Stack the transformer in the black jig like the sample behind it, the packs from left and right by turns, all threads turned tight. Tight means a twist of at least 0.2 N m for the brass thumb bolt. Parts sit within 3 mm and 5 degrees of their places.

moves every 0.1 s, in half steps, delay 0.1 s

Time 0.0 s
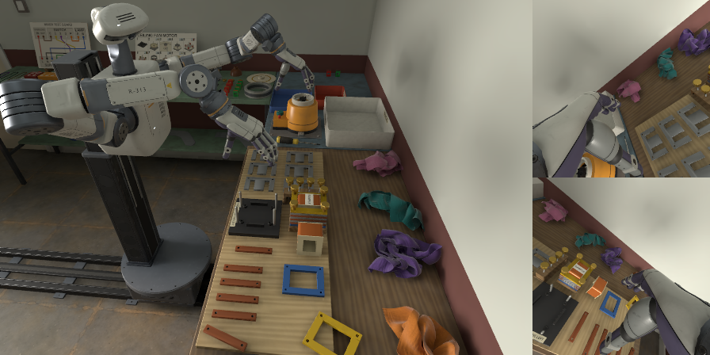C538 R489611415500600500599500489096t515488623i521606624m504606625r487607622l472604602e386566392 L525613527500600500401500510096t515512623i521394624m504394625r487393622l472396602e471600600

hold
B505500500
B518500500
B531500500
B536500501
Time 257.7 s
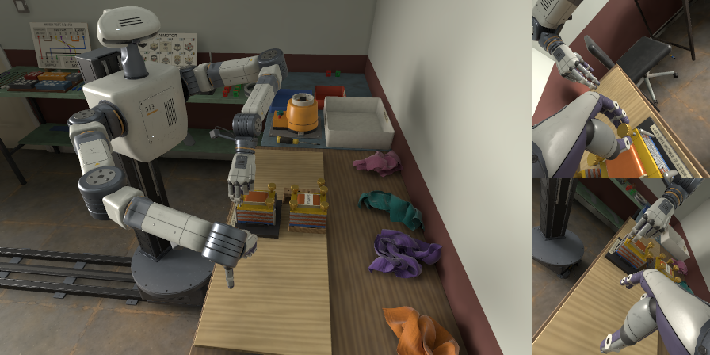C538 R480664374500600500511500599096t515490623i524603625m506605625r490540566l479539560e410615386 L478664437502600498519502598018t514471624i524439625m506438625r490457556l478458551e506597538

L500512500e499498497
L500510500t503480494
hold
hold
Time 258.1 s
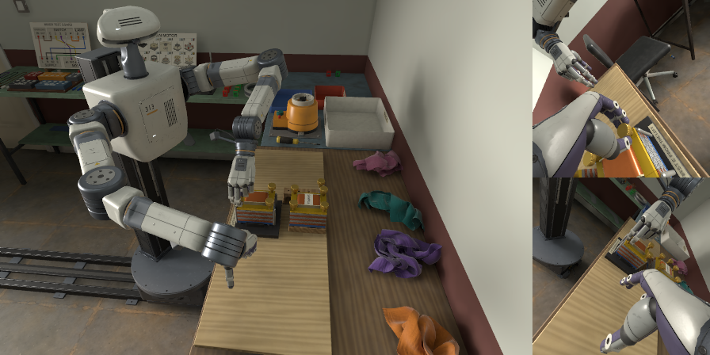C538 R480664374500600500511500599096t515490623i524603625m506605625r490540566l479539560e410615386 L478666437502600497519502598019t514472624i524438625m506437626r490457556l478458551e506597538

Lt502481494i498509497m500509497
Lt501491498i499504499m500504499
Lt500501500i500499500m500499500
Lt500502500i500498500m500498500
Lt500504500i500496500m500496500
Lt500508500i500491500m500490500r500502502l500501502
Lt501507500i500491500r500501504l500501503
Lt501503500m500494499r500502507l500501503
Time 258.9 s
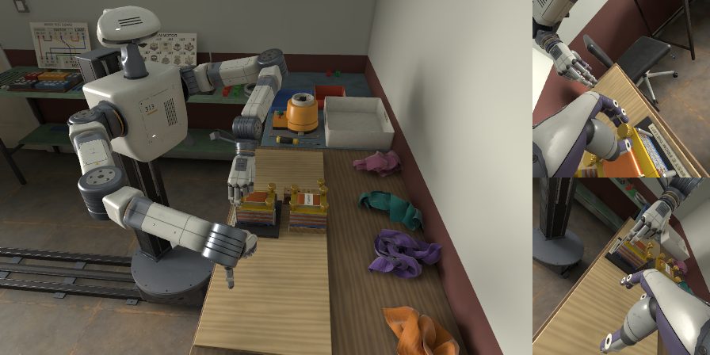C538 R480664374500600500511500599096t515490623i524603625m506605625r490540566l479539560e410615386 L478666437502600497519502598028t514476624i524434625m506433626r490457556l478459551e506597538

Ll501501505
Lr500500504
Lm500501500r500500502l500500503
Lr500500502l500500502
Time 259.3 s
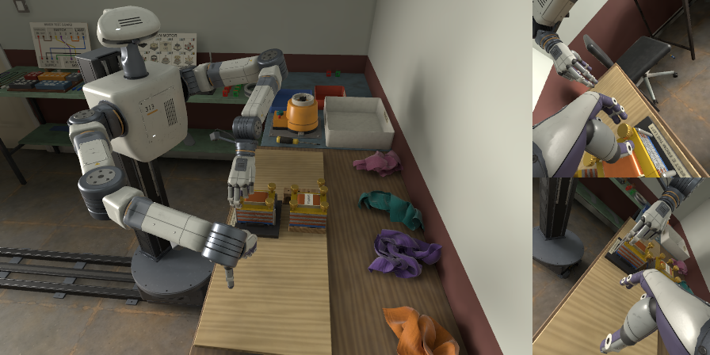C538 R480664374500600500511500599096t515490623i524603625m506605625r490540566l479539560e410615386 L478666437502600497519502598037t515479624i524428625m506427625r490459563l478460557e506597538

Lr500500502
L500486500r500500502
L500464500r500501501l501500501
L521456507500494500500
L554464522502482501500
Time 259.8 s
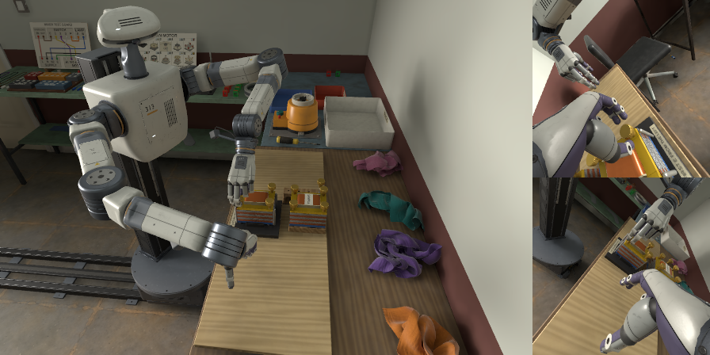C538 R480664374500600500511500599096t515490623i524603625m506605625r490540566l479539560e410615386 L478663437502600497519502598036t515479624i524428625m506428625r490459566l478460559e506596539

L587480535502468501500l500501501e504482550
L604492543502462501500e504486554
L613498545502460501500e505494553
L615500546502458501500e504498550
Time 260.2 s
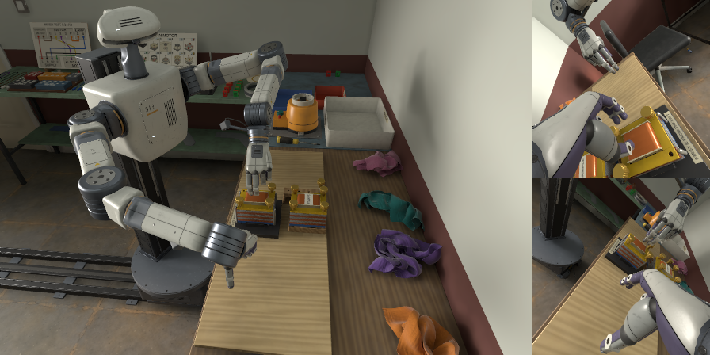C538 R480664374500600500511500599096t515490623i524603625m506605625r490540566l479539560e410615386 L496657445502600499497501600036t515479624i524428625m506428625r490460566l479461560e507592551

L615500546502458501500e502500543
L615500546502458501500e500498538
L615500546502458501500e501502531
L614502548502458501500e501504527
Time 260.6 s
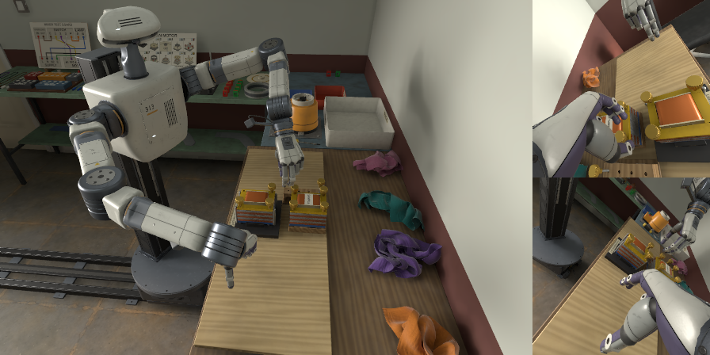C538 R480664374500600500511500599096t515490623i524603625m506605625r490540566l479539560e410615386 L517657453501600500471500596036t515479624i524428625m506428625r490460566l478461560e507592557

L609508545501460503500e501506516
L604518541502464501500
L580530532502472501500
L552540521500480500500
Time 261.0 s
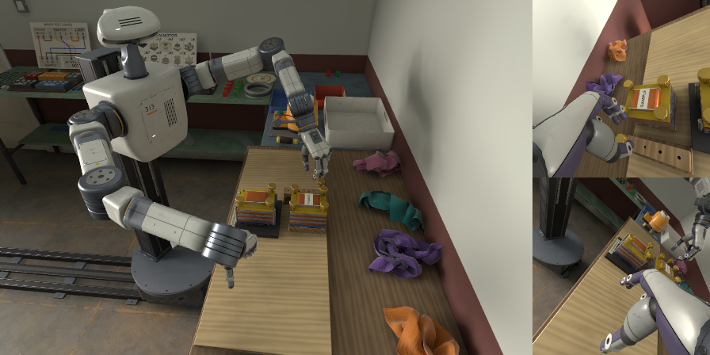C538 R480664374500600500511500599096t515490623i524603625m506605625r490540566l479539560e410615386 L542660464499600501443498582036t515479624i524428625m506428625r490460566l478461560e508595562

L526534510
L507518503
hold
L498500499
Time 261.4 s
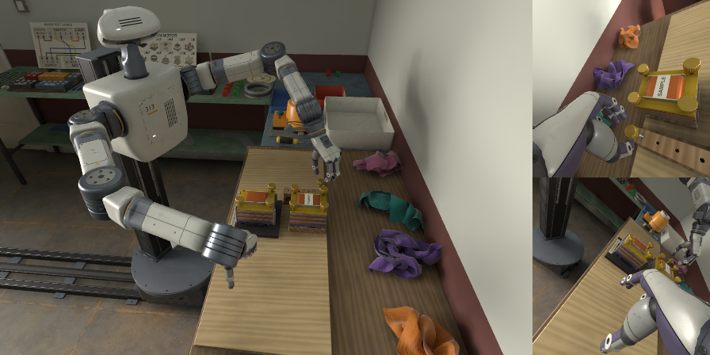C538 R480664374500600500511500599096t515490623i524603625m506605625r490540566l479539560e410615386 L547665466498600501438498578036t515479624i524428625m506428625r490460566l478461560e508597562

hold
L501506498502498501500
L500518496505498502500
L498526495
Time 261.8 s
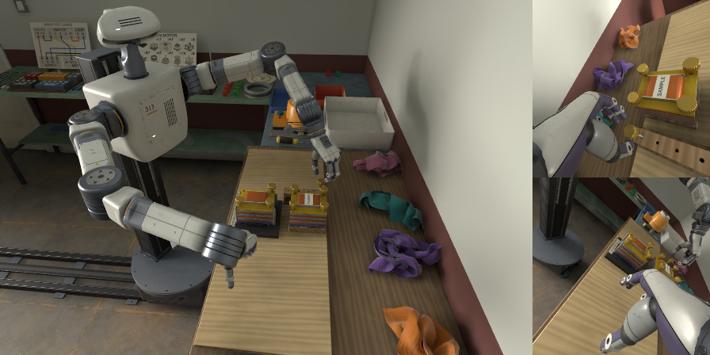C538 R480664374500600500511500599096t515490623i524603625m506605625r490540566l479539560e410615386 L547666466498600501437498578036t515479624i524428625m506428625r490460566l478461560e508597561

L497526497504500502500
L500518500
hold
L500502500
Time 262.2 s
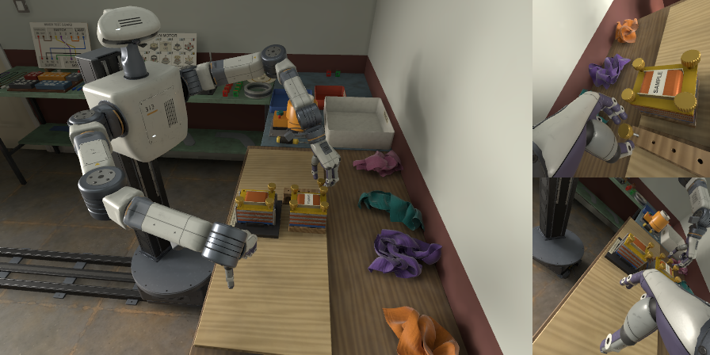C538 R480664374500600500511500599096t515490623i524603625m506605625r490540566l479539560e410615386 L547671465497600504437495578036t515479624i524428625m506428625r490460566l478461560e509600559

Lt500498500
Lt500495500i500504500m500504500
Lt500495500
Lt500495500i500504500m500504500
Lt500496500i500504500m500504500
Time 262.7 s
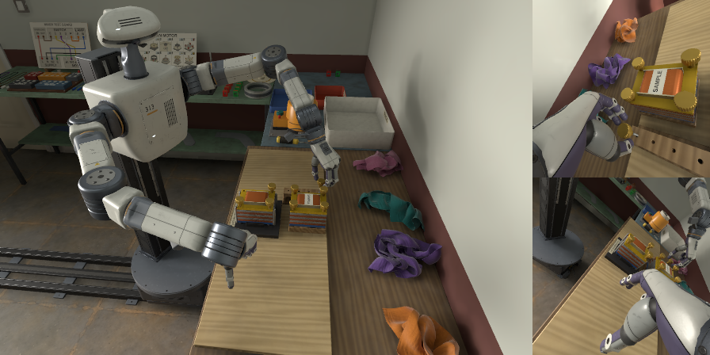C538 R480664374500600500511500599096t515490623i524603625m506605625r490540566l479539560e410615386 L546671465497600504437495578030t515475624i524430625m506431625r490460566l478461560e509600559

Lt500496500i500504500m500504500
Lt500496500i500504500m500504500
Lt500496500i500504500m500505500
Lt500501500i500504500m501500500
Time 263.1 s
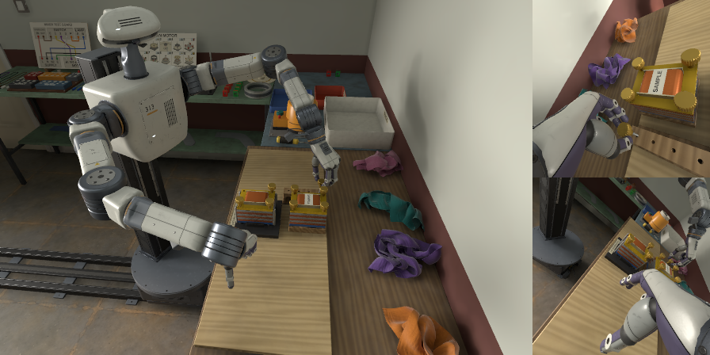C538 R480664374500600500511500599096t515490623i524603625m506605625r490540566l479539560e410615386 L546671465497600504437495578022t515471625i524435625m506435625r490460566l478461560e509600559

Lt500498499i499500500m500501500
Lt501489497i499503499m500504498r500499499l500499498
Lt502481494i499505498m499507497r500500497l501500497
Lt501485496l501499497
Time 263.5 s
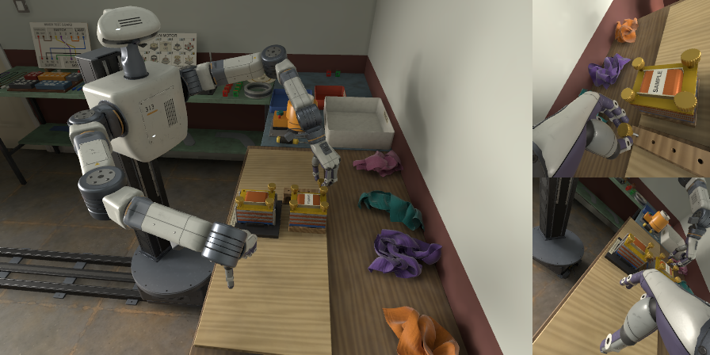C538 R480664374500600500511500599096t515490623i524603625m506605625r490540566l479539560e410615386 L547671465497600504437495578021t515471624i524436625m506436625r490460566l478461560e509600559

Li499507498r500500497l501499497
L500500500r500500497
Ll500500498
Lr500500497l500500498
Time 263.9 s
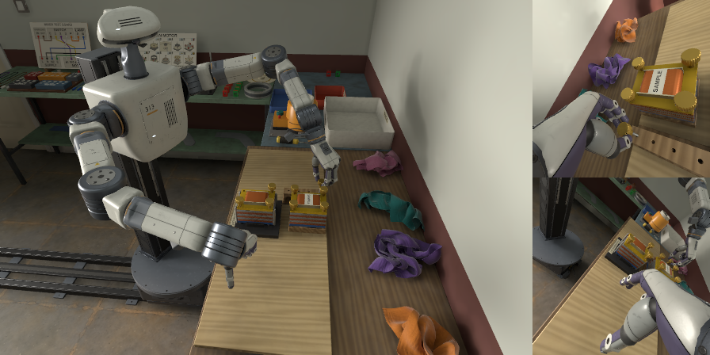C538 R480664374500600500511500599096t515490623i524603625m506605625r490540566l479539560e410615386 L546671465497600504437495578019t516469624i524436625m506436625r490460561l479460555e509600559

hold
Lr500499497l500499498
hold
L500490500e498490499
L501472498t500487496r500499498l500499498e496480500
L501450498
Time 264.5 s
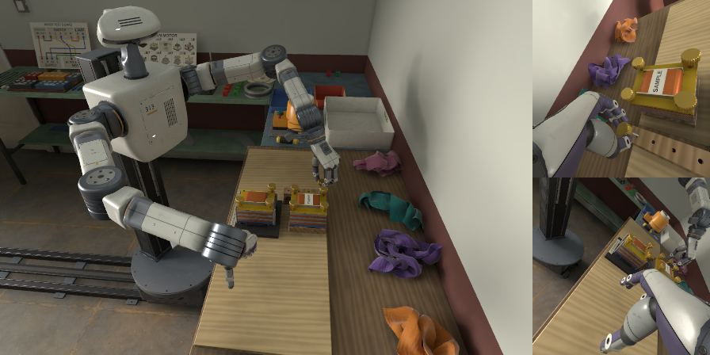C538 R480664374500600500511500599096t515490623i524603625m506605625r490540566l479539560e410615386 L547670465497600504437495578019t516469624i524436625m506436625r490459558l478459553e509599559

L501432498
L479428497t500485496i499507498m500508497r500499499
L444432492t501483495i499508498m500509497r500498499
L411444488499500497500t501481494i499509497m500510496e484450510
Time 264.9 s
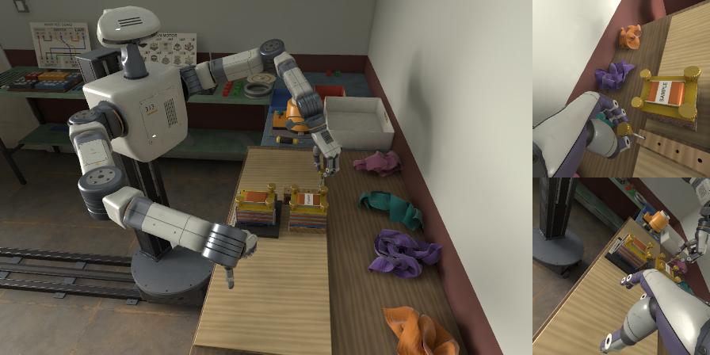C538 R480664374500600500511500599096t515490623i524603625m506605625r490540566l479539560e410615386 L544657465497600504437495578019t515469624i524436625m506436625r490458556l478458551e507592561

L392446486e481446507
L388450486498500499500e481450502
L388452486e480454495
L389454487498500499500e478454490
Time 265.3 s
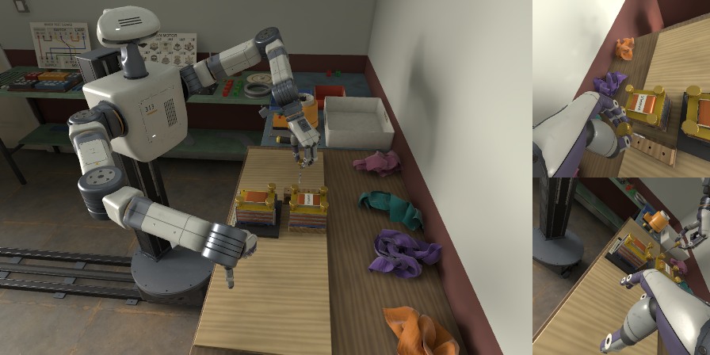C538 R480664374500600500511500599096t515490623i524603625m506605625r490540566l479539560e410615386 L525647462499600503437497578018t515469624i524436625m506436625r490457556l478458551e504583562

L388454486e478454486
L386472485e480460476
L384502484498500499500e484468464
L390524485e485478456
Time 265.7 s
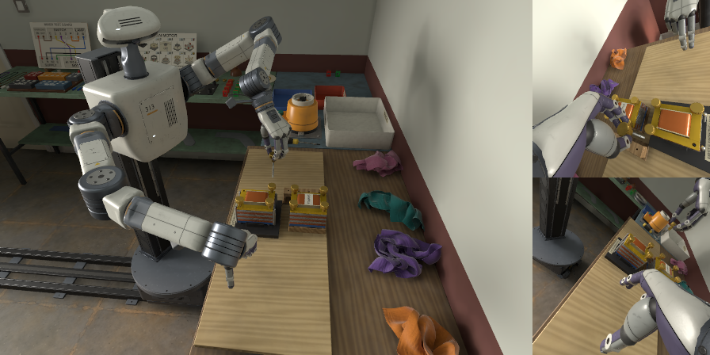C538 R480664374500600500511500599096t515490623i524603625m506605625r490540566l479539560e410615386 L502638459500600502437499577018t515469624i524436625m506436625r490457556l478458551e499574559

L405530487e487484452
L429534492e492494459
L460540497e501504470
L485534500e505510485
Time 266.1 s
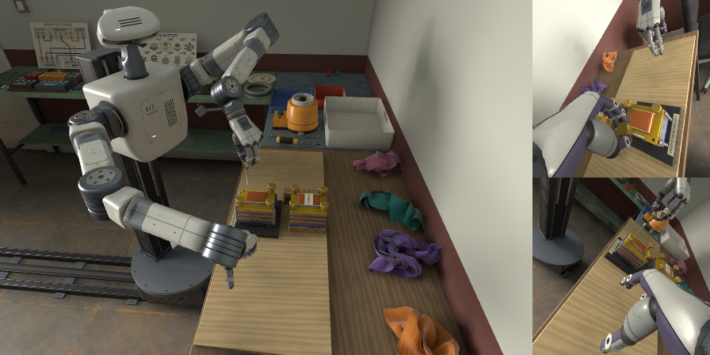C538 R480664374500600500511500599096t515490623i524603625m506605625r490540566l479539560e410615386 L482644456501600501437500577018t515469624i524436625m506436625r490457556l478458551e497571549

Le502506495
hold
hold
hold
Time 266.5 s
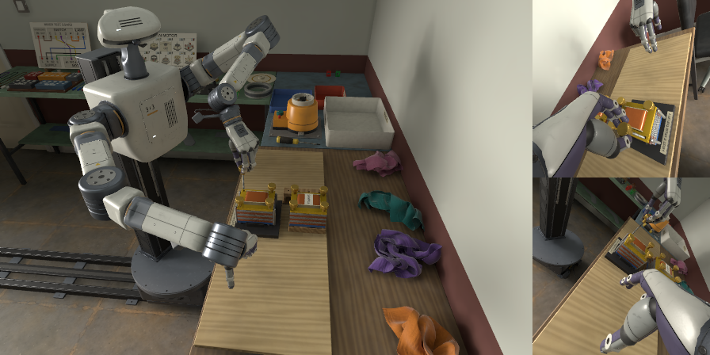C538 R480664374500600500511500599096t515490623i524603625m506605625r490540566l479539560e410615386 L480648456500600501437499577018t515469624i524436625m506436625r490457556l478458551e497572547

L500502500498500499500
L500508500496500498500
L497512501496500498500
L497512503496500498500
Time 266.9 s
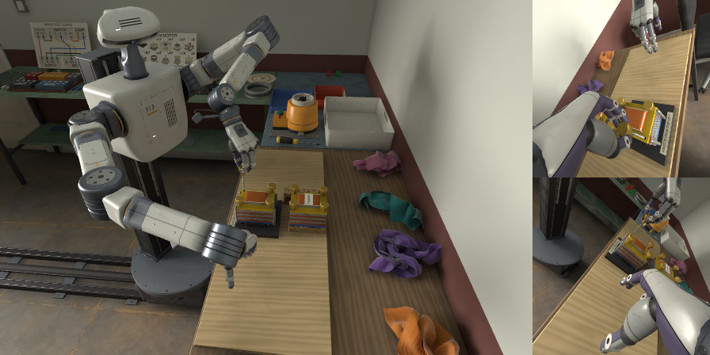C538 R480664374500600500511500599096t515490623i524603625m506605625r490540566l479539560e410615386 L480649456501600499437501577018t515469624i524436625m506436625r490457556l478458551e498573547

L499512502
L500512500
L500512500
L500512500
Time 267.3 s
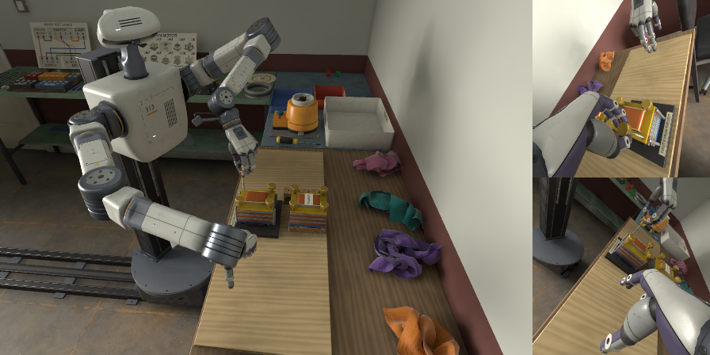C538 R480664374500600500511500599096t515490623i524603625m506605625r490540566l479539560e410615386 L480652456501600498437502577018t515469624i524436625m506436625r490457556l478458551e498574546

L500512500
L500512500
L500512500
L500512500
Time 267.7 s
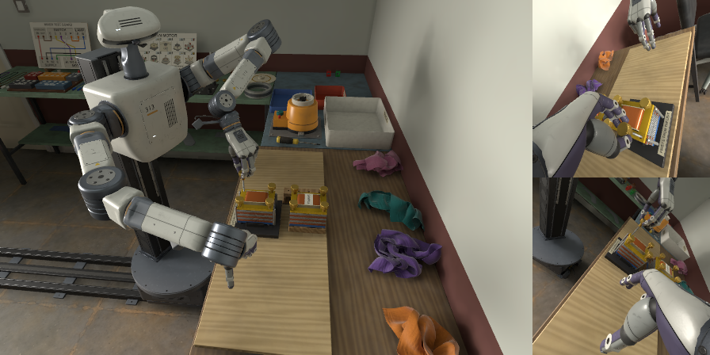C538 R480664374500600500511500599096t515490623i524603625m506605625r490540566l479539560e410615386 L480654456501600498437502577018t515469624i524436625m506436625r490457556l478458551e499575546

L500512500
L500512500
L500512500
L500512500e501500494
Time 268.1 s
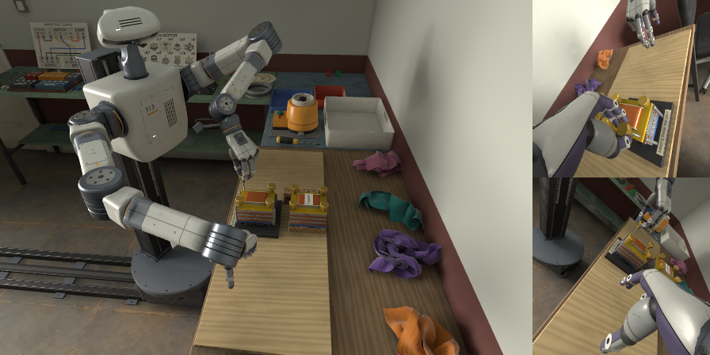C538 R480664374500600500511500599096t515490623i524603625m506605625r490540566l479539560e410615386 L480657456501600498437502577018t515469624i524436625m506436625r490457556l478458551e500577545

L500512500
L500510500
L500512500
L500510500
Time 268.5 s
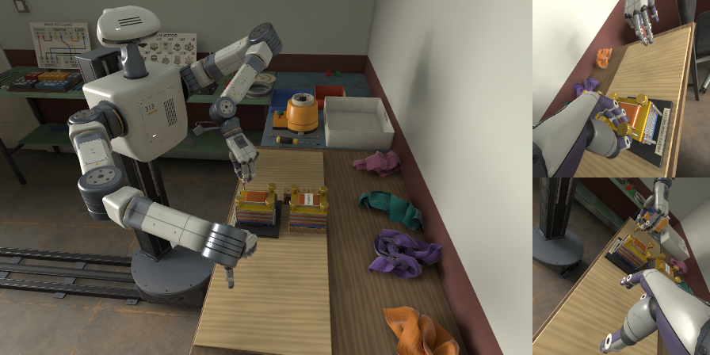C538 R480664374500600500511500599096t515490623i524603625m506605625r490540566l479539560e410615386 L480659456501600498437502578018t515469624i524436625m506436625r490457556l478458551e500577544

L500512500
L500512500
L500512500
L500512500
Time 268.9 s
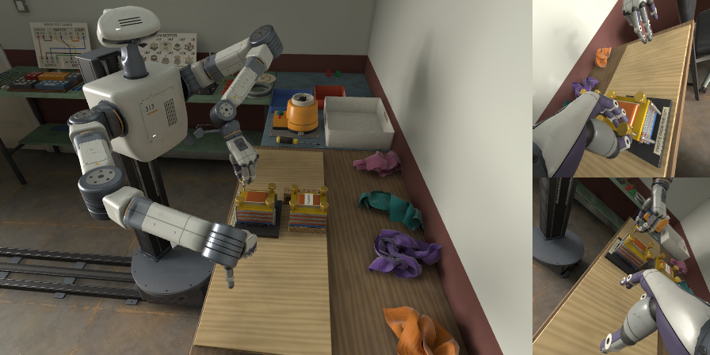C538 R480664374500600500511500599096t515490623i524603625m506605625r490540566l479539560e410615386 L480662456501600498437502577018t515469624i524436625m506436625r490457556l478458551e501579543

L500512500
L500512500
L500512500
L500512500
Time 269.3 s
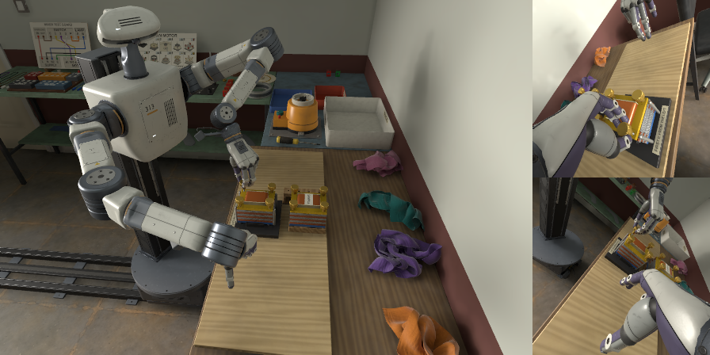C538 R480664374500600500511500599096t515490623i524603625m506605625r490540566l479539560e410615386 L480664456502600498437502578018t515469624i524436625m506436625r490457556l478458551e502581542

L500508500
hold
hold
L501502498501540498500t502478492i498511496m500511495e506498531
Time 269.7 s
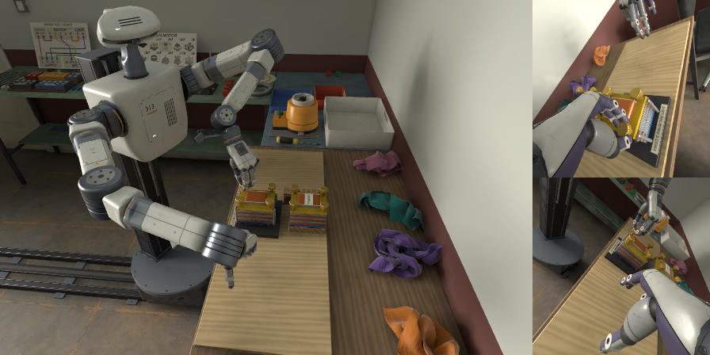C538 R480664374500600500511500599096t515490623i524603625m506605625r490540566l479539560e410615386 L480666456501600498437502577018t515469624i524437625m506436625r490457556l478458551e502582542

L501502498501580498500t503471489i497514496m500514494
L500500500500586500500t503471488e502490549
L500502500500568500500i498514495e488472521
L498502499500552500500
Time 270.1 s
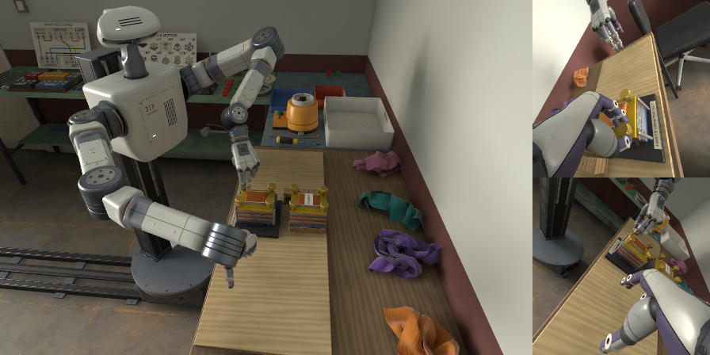C538 R480664374500600500511500599096t515490623i524603625m506605625r490540566l479539560e410615386 L480666457501600498473502596017t515469624i523437625m506437625r490457556l478458551e502581549

L498502499501548498500
L501500498501548498500e503502503
L499500497501548498500e527552519
L499500497500552500500e543598531
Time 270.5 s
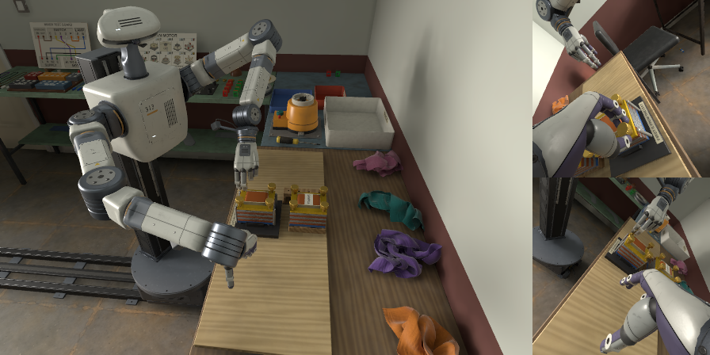C538 R480664374500600500511500599096t515490623i524603625m506605625r490540566l479539560e410615386 L480666456502600498509501600017t515469624i524438625m506437625r490457556l478458551e500577550

L499500497500556500500e543616526
L498500499500556500500e534614513
L498500499501566498500e524618496
L498502499501586498500
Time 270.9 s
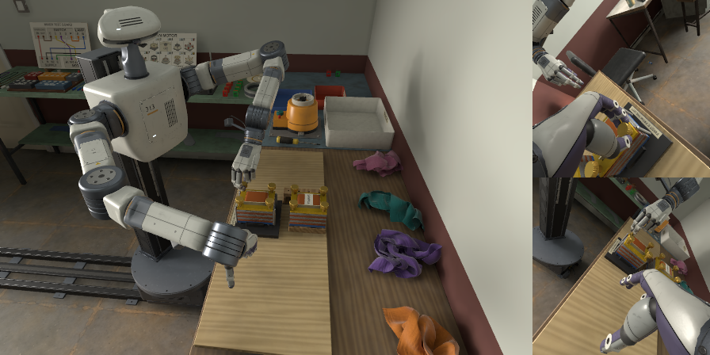C538 R480664374500600500511500599096t515490623i524603625m506605625r490540566l479539560e410615386 L480666456501600498545501589017t515470624i524438624m506437625r490457556l478458551e508597555

L498502499503604499500
L498500499503614499500
L498500499503616497500e483526402
L498502499503618497500
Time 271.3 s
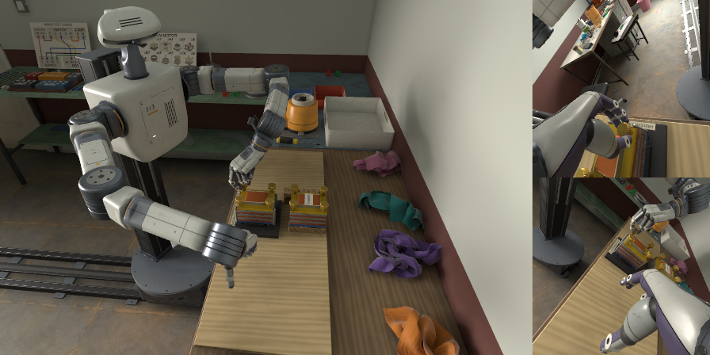C538 R480664374500600500511500599096t515490623i524603625m506605625r490540566l479539560e410615386 L480666456501600498595500532017t515470624i524438624m506437625r490457556l478458551e509615540

L498502499503618497500e466492392
L497500501503620497500e461482398
L497500501502618495500
L498500499502620495500e455462420
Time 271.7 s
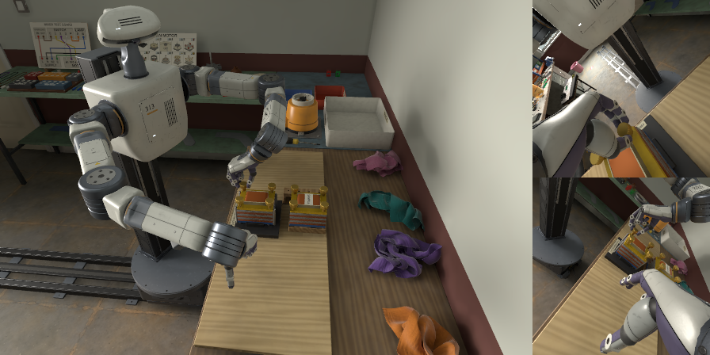C538 R480664374500600500511500599096t515490623i524603625m506605625r490540566l479539560e410615386 L480666456501600497587498451017t516470624i524438624m506438624r490457556l478458551e502613520

L498500499503602497500e458444437
L497500501503558497500e476472465
Le495512491
L499500502501496498500t500477492i498510497m499509496e504528500
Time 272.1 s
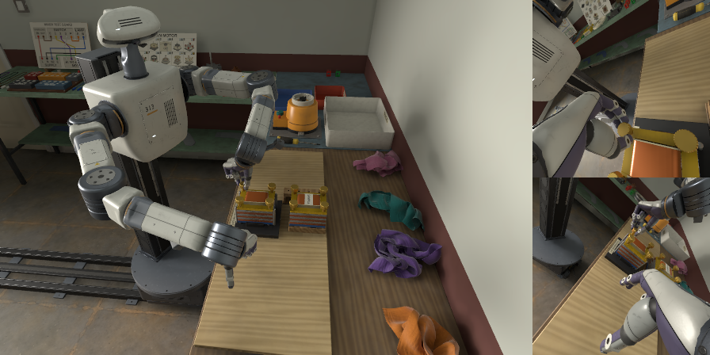C538 R480664374500600500511500599096t515490623i524603625m506605625r490540566l479539560e410615386 L480666456500600498548498412017t517470624i524438625m506438624r490457556l478458551e497607512

L499500502501456498500t500492498i499503499m500503499
L499500502500412500500t500501500i500499500m500499500
L499502502500388500500t500503500i500497500m500497500e537516568
L502502501499382502500t500504500i500495500m500495500
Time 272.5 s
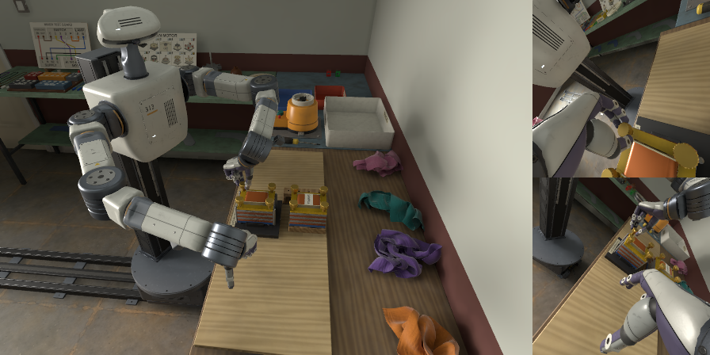C538 R480664374500600500511500599096t515490623i524603625m506605625r490540566l479539560e410615386 L480666456501600498571498430020t517471625i524437625m506437625r490457556l478458551e500612516

L502500501499384502500t500507499i500491500m500491500r500502504l501502502e538502594
L501498503498384504500t499506500i500494501m500494501l501503503
L501498503497384501500t499503500r500502507l500501504e528484607
L501500503497386501500l500501503
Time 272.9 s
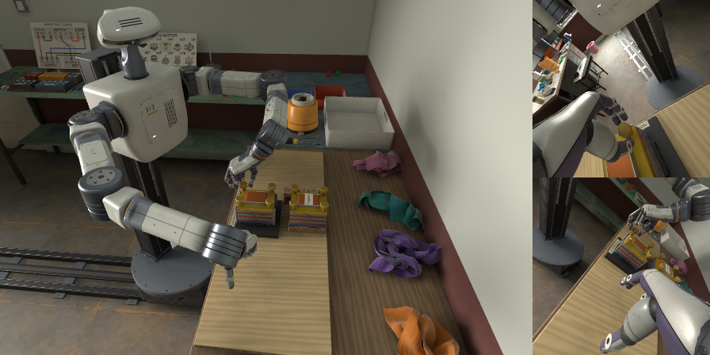C538 R480664374500600500511500599096t515490623i524603625m506605625r490540566l479539560e410615386 L480666456501600499600499506034t516478624i524429625m506429625r490458558l479460553e507613534

L499500502497390501500l500500502e510462588
L499500502497396501500r500500502l500500502
L500498500497410501500r500500502
L500500500497424501500l500500502e489430528
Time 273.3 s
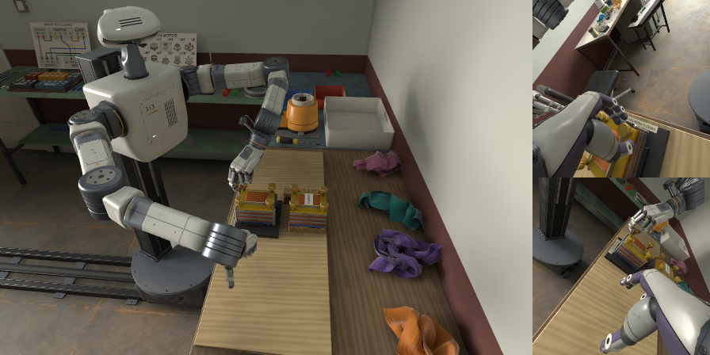C538 R480664374500600500511500599096t515490623i524603625m506605625r490540566l479539560e410615386 L480666456502600499567500574035t516478624i524429626m506429625r490459563l478461556e510606552

L500500500497434501500r500500502
L500500500499438502500t499499500l501500502
L497500501499438502500e489462495
L497500501499438502500e503508499
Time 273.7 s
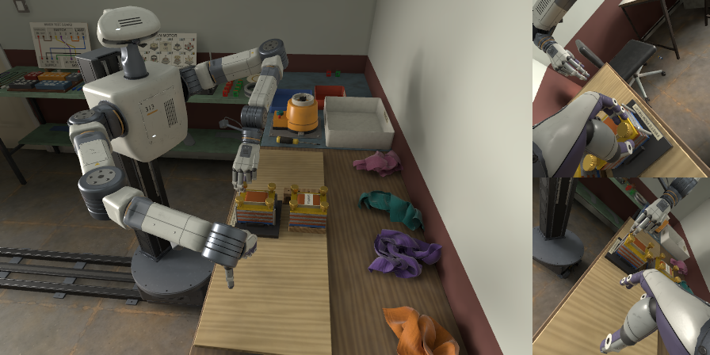C538 R480664374500600500511500599096t515490623i524603625m506605625r490540566l479539560e410615386 L480666456502600498523501597035t515478624i524429626m506429625r490459565l478461558e507591555

L500500500499438502500l500500501e512542499
L503500499499428502500e515564487
L502500496497410501500e510562458
L499498497497392501500
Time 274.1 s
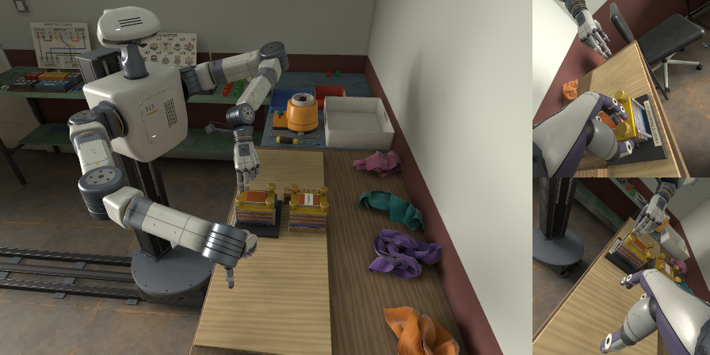C538 R480664374500600500511500599096t515490623i524603625m506605625r490540566l479539560e410615386 L480666457501600499469502595034t515477624i524429626m506429625r490459566l479461559e509601552

L499498497497384501500
L499500497499384502500e474492385
L501502498500384500500e465486383
L500500500502382501500e461488392
